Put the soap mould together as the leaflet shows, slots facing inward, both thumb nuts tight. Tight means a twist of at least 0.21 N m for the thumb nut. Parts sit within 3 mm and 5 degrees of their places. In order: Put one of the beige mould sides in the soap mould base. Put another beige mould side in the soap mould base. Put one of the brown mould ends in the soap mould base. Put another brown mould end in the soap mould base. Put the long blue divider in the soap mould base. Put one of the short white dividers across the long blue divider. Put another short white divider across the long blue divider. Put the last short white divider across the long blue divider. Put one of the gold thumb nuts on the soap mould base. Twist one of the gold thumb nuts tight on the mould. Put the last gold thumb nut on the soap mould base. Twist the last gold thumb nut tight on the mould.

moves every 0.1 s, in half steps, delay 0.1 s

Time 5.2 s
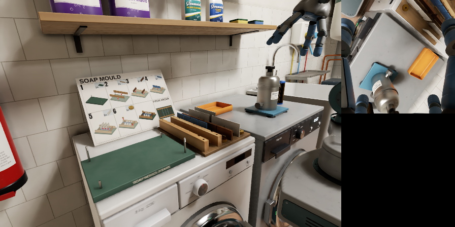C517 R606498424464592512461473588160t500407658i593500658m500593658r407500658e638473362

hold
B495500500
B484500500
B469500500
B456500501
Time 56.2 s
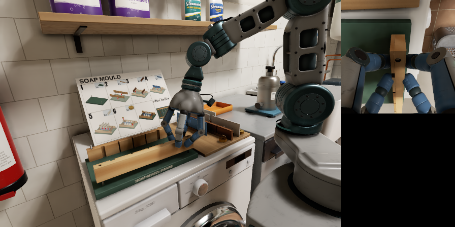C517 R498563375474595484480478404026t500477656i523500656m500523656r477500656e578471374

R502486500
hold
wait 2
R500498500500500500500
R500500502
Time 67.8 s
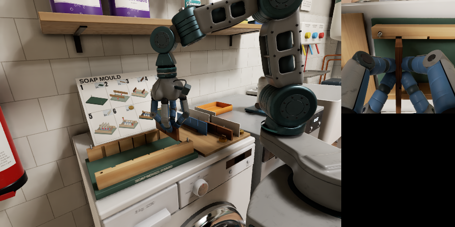C517 R491555386500600501403499523012t500486655i517500656m500517656r486500656e560472374

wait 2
R502500500
R500504498502500500500
R500508498
R500512500t500522487i465501475m501465474r534501474
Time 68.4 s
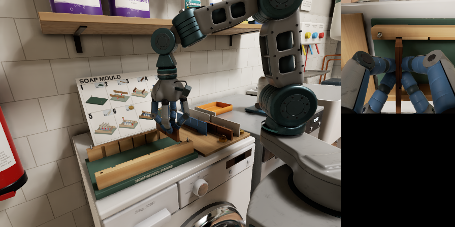C517 R491556385500600502403499523012t500486655i517500656m500517656r486500656e560472374

R500512500e500506504
R500512500
hold
hold
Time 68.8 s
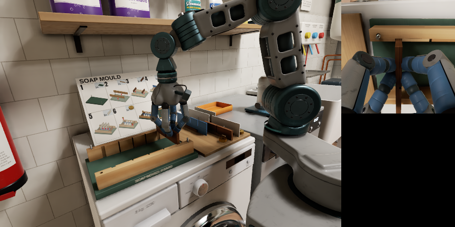C517 R491559385500600502403499523012t500486655i517500656m500517656r486500656e560473374

R500500500
hold
hold
R500508500
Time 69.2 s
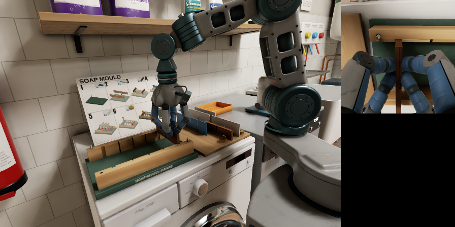C517 R491559385500600502403499523012t500486655i517500656m500517656r486500656e560473374

R500518500i465501475m501465475
R500528500i465501475m501465475
R500532500i465501475m501465474r534501474
R500530500i465501475m501465474r534501474
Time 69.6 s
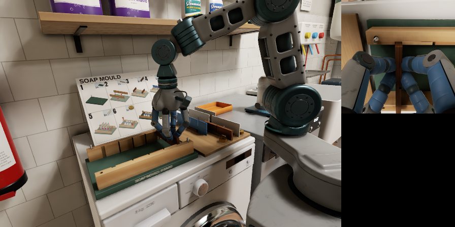C517 R491563385500600502403499523012t500486655i517500656m500517656r486500656e559473375

R500522500i465501475m501465474r534501474
Ri465501475m501465474r534501474
R500502500i465501475m501465474r534501474
Ri465501475m501465474r534501474
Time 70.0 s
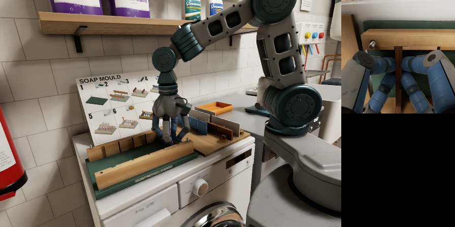C517 R491567385500600502403499523012t500486655i517500656m500517656r485500656e557474375

Ri465501475m502465474r534501474
R500500500t500517490i472501482m501472482r527501482
Rt500506497i490500495m500490495r510500495
Rt500499500i501500500m500501500r499500500
Rt500497500i503500500m500503500r497500500
Rt500495500i505500500m500505500r495500500
Rt500489500i510500500m500510500r489500500
Rt500488501i511500501m500511501r488500500
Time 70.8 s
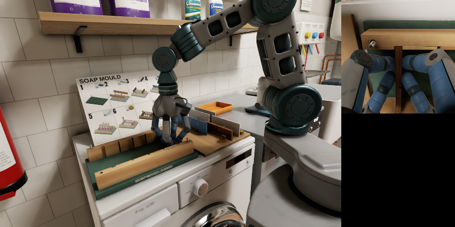C517 R491567385500600502403499523019t500482656i520500656m500520656r482500656e557474375

Rt500492501i506500501m500506501r491500501
R500498500t500498501i501500501m500501501r497500501
R500490500
R500478500
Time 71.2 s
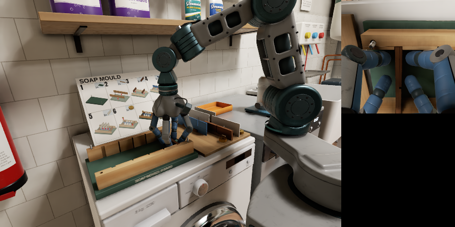C517 R491567385500600502403499523038t500471657i529500657m500529657r471500657e557474375

R502462502500502502500
R504450504502506502500
R508448505502516506500
R513452509503528512500
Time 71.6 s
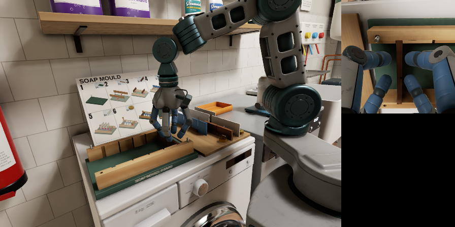C517 R491558386498600503404497526036t500472657i528500657m500528657r472500657e562472374

R521468517503540516500
R527482520503550520500
R532494524501560522500
R534498526497566524500
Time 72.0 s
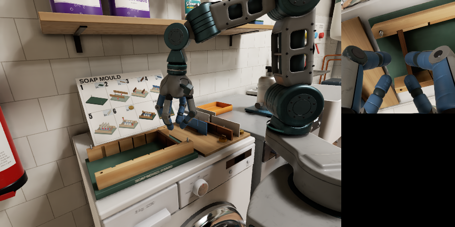C517 R495552389488599507415487551036t500472657i528500657m500528657r472500657e572471373

R536500530494574526500
R540500534490578527500
R542498535484582525500
R544500535479586523500
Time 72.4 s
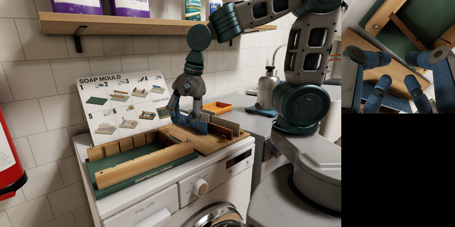C517 R503552396475596513457477587036t500472657i528500657m500528657r472500657e587471371

R544500537475590520500
R544500539473590518500
R544500539471590514500
R544500537468590508500e510496495
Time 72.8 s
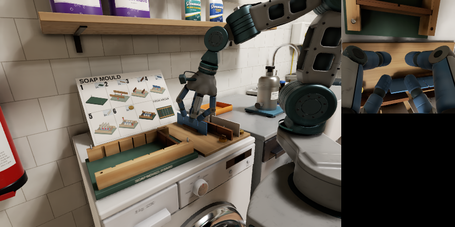C517 R512552404470594515523492597036t500472657i528500657m500528657r472500657e596471368

R542500537468588502500
R540500536470586498500
R534498536474582494500
R534500534475578489500
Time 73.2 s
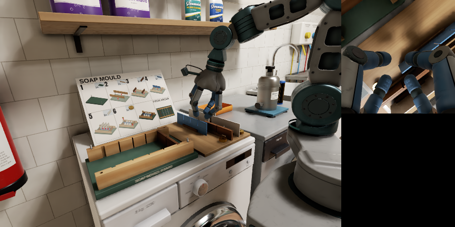C517 R522552413477597511583513555036t500472657i528500657m500528657r472500657e595471368

R532500530479572487500
R528502526483564485500
R523508523485556483500
R521516521489546485500
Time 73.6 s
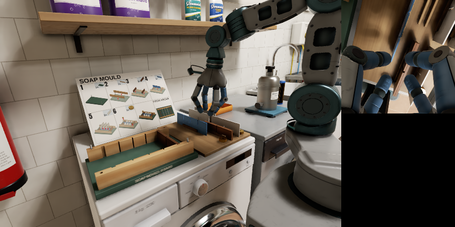C517 R529552418489599505599510510036t500472657i528500657m500528657r472500657e591471371

R515524515493534488500
R511528509495524490500
R504524504498512494500
R500518502500504498500
